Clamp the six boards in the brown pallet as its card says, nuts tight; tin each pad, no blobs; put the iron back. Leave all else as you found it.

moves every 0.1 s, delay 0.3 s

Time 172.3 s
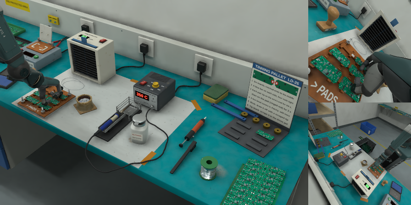C536 R402725555508599494558500582014t517526606i517567608m506543574e365589512

hold
hold
Rt500499500i500499500
Rt500499499i500499499m500500499
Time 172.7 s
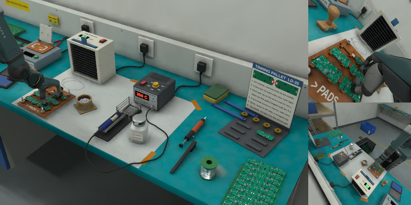C536 R402725555508599494558500582010t517529606i518564608m506543574e365589512

Rm500500497
Rt500501499i500498499
Ri500499500
R499500500t500501500m500500499
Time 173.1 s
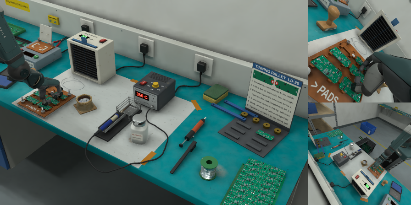C536 R402725555508599494558500582011t517528606i518563607m506543573e365589512

R499501501m500500499
hold
hold
hold
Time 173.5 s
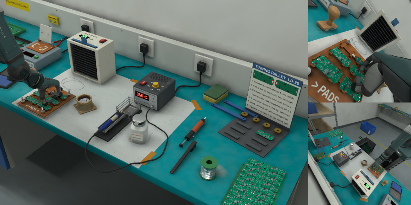C536 R402725556508600494557500582010t517528606i518564608m506543571e365589512

hold
hold
hold
hold
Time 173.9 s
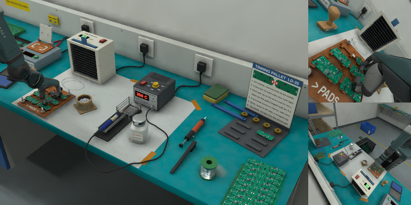C536 R402725556508600494557500582010t517528606i518564608m507543571e365589512

Rt500499500i500501500
Rt500497501i500503500
hold
Rt500498500
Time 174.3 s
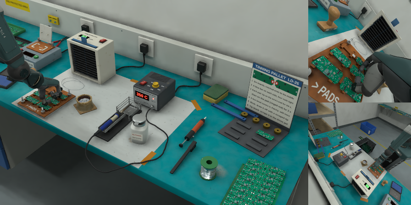C536 R402725556508600494557500582010t517528606i518564608m507543571e365589512

R501500499
R501492499t500498500
R500480500
R499467500t500501500i499501500m500500501
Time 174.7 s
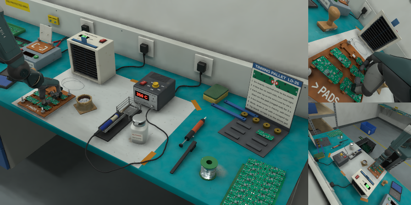C536 R402725556508600494557500582013t517526606i518566607m506543571e365589512

R500458500t500501500m500500503
R501451500
R501448499
R503448497m500500501
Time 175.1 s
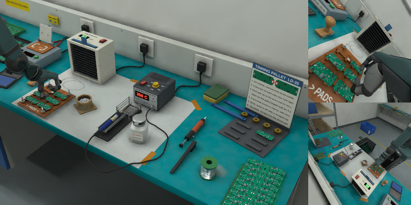C536 R402712556508599494557500582014t517526606i517567608m506543572e357581504

R509452494499501499500
R523466486499503498500
R536482478499505496500
R543495473498506496500
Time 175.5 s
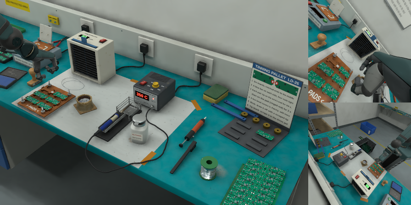C536 R403690554509599494558500581014t517526606i517567608m506543574e345572489

R545502471498506496500
R545506470498506496500
R546507470498506495500
R546506470497505495500
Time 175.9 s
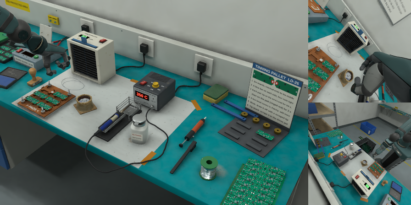C536 R420686544514599490565498576014t517526606i517567608m506543574e348572486

R546506469497505496500
R546506469497505496500
R546507469497504495500
R546507469496504495500
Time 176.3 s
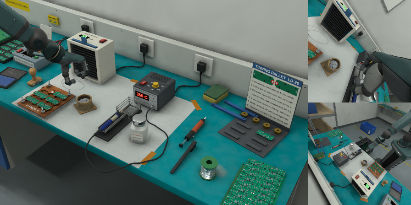C536 R440688532518597485571497571014t517526606i517567608m506543574e357575487

R545506470496503496500
R545506470496503496500
R545506470496503496500
R545506470496502496500
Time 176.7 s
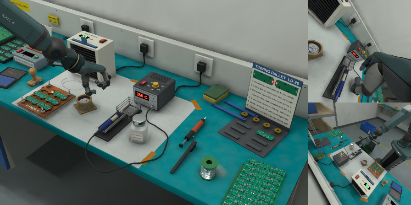C536 R460691519523595479575497567014t517526606i517567608m506543574e368580486

R545506471496502496500
R544506471496502496500
R544507471496502496500
R544506471496501496500
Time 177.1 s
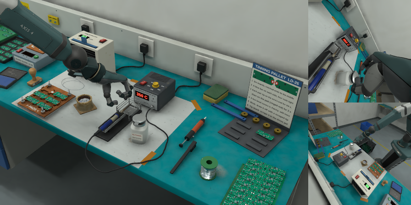C536 R479693507527593473577497564014t517526606i517567608m506543574e380588483

R544506471495501497500
R545506471495500497500
R545506472495500497500
R543506473496500497500
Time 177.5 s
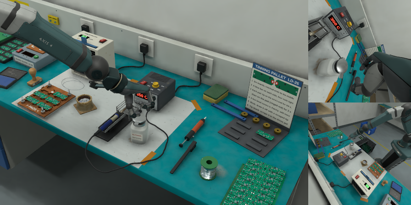C536 R499696494530589467578497563014t517526606i517567608m506543574e391598480

R540506474496500497500
R532505479496500497500
R522503486
R511501493499500498500
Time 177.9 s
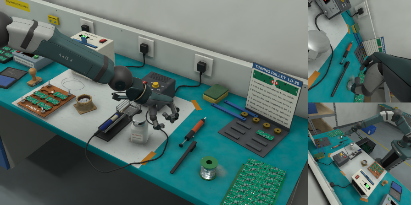C536 R518698482533586460578499562014t517526606i517567608m506543574e401612476

hold
R500500500
hold
hold
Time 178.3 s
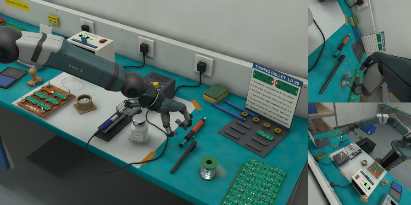C536 R524699478535584459578499562014t517526606i517567608m506543574e404618474

hold
R500500501
hold
hold
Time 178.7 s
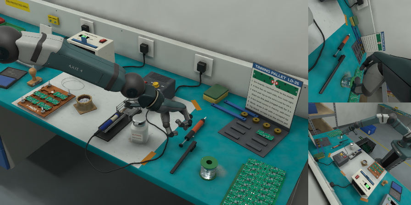C536 R524699478535584459578498562014t517526606i517567608m506543574e404618474

hold
B501500500
B507500500
B518500499
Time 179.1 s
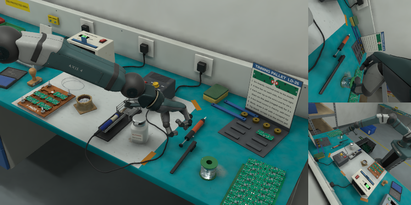C536 R524699478535584459578498562014t517526606i517567608m506543574e404618475

B529500498
B539500497
B548500496
B555500495
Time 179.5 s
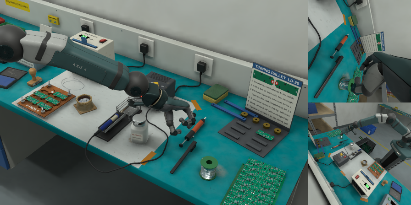C536 R530699481535584459578498562014t517526606i517567608m506543574e410618477

B560500494
B564499494
B566499494
B565500496
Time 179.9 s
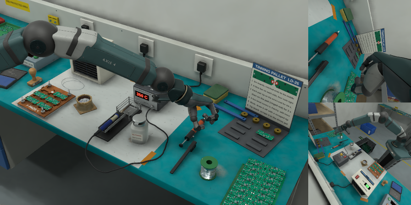C536 R552699487534584458579498561014t517526606i517567608m506543574e432618485

B563500497
B559500496
B554500495
B546500496
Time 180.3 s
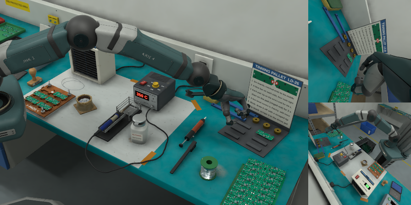C536 R579699495534584458580498560014t517526606i517567608m506543574e459618494

B536500497
B527500498
B516500498
hold
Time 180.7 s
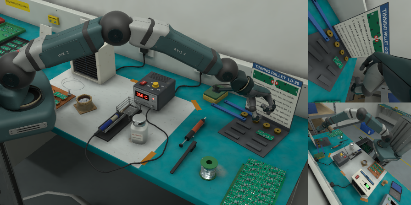C536 R598699500533584457581499559014t517526606i517567608m506543574e478618501

hold
hold
hold
hold
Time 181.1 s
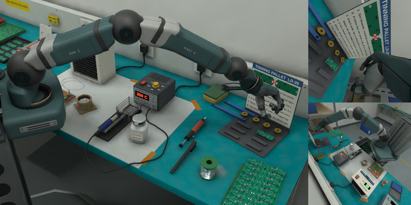C536 R602699500533584457581498559014t517526606i517567608m506543574e482618502

R500506501
R500513502
R501517503
R501515502
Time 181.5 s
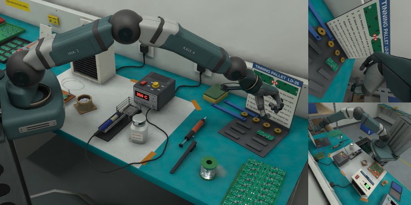C536 R601700500533584457581498559014t517526606i517567608m506543574e482619502

R500515502500499500500
R500516503
R501516503
R501516502
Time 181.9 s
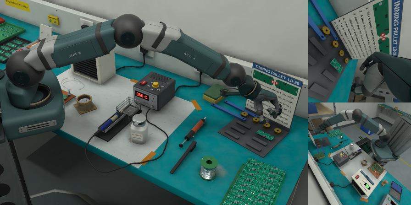C536 R602707502533584457580499559014t517526606i517567608m506543574e483623502

R501516502
R500516502
R500515502
R500514502
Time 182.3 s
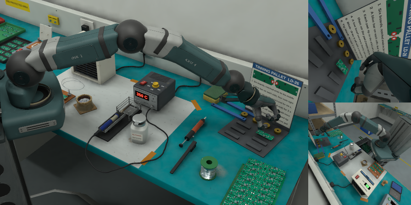C536 R602714503533584458580499560014t517526606i517567608m506543574e485628503

R500508502
R500502501
hold
hold
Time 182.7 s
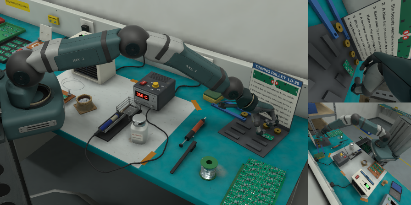C536 R602719503533584458580498560014t517526606i517567608m506543574e486631503

hold
R500500500
R500500499
hold
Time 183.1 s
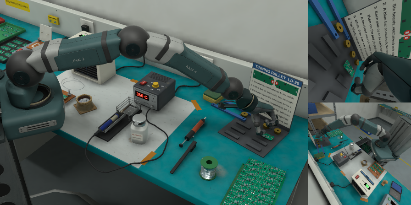C536 R602719503533584458580498560014t517526606i517567608m506543574e486631503

hold
hold
R500506504500499501500
R500513507
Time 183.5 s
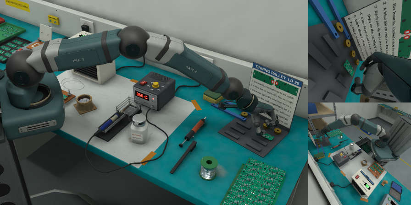C536 R602720503533584458580498560014t517526606i517567608m506543574e486631503

R500514507
R500512505
R500509503
R501507502500500500500
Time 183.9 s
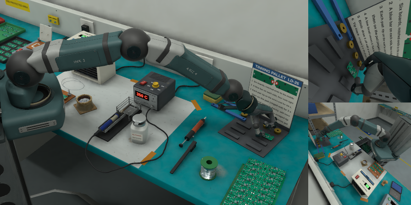C536 R602724505533585458580499561014t517526606i517567608m506543574e487634504

hold
hold
Rt501505500i501495500
hold
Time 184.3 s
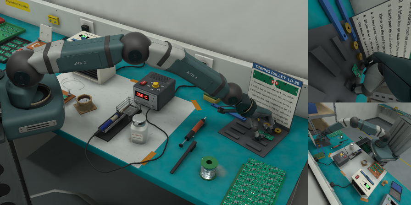C536 R602727506533585458579499561014t517526606i517567608m506543574e487637504

Ri501495500
Rt500498500i500499500
Rt500501499i500497498m500500499
Rm500500497
